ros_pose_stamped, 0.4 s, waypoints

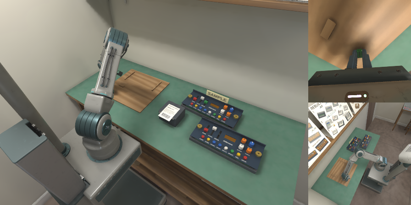R 435 372 24, -1 1 -100, -72 -69 0, 12. Base. Camera -138 -483 820, 56 46 -69, 59 -81 -6
pose: {position: {x: 0.4354, y: 0.3719, z: 0.0236}, orientation: {x: -0.920, y: 0.392, z: 0.006, w: 0.000}}
gripper: {position: 0.0124}
base: {forward: 0.0000, left: 0.0000, turn_left: 0.000}

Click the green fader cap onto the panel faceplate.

pose: {position: {x: 0.4360, y: 0.3687, z: 0.0663}, orientation: {x: -0.919, y: 0.393, z: 0.005, w: -0.001}}
gripper: {position: 0.0004}
base: {forward: 0.0001, left: 0.0000, turn_left: 0.000}
